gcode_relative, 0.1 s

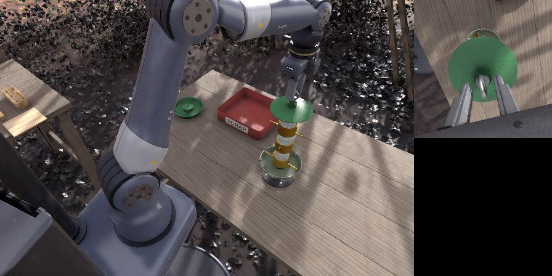R 495 -262 386, 0 0 -100, 96 -27 0, 32. Base. Camera -187 -341 881, 61 34 -71, 43 -90 -6

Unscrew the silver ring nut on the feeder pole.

G91 G1 X-0.1 Y0.4 Z-1.1
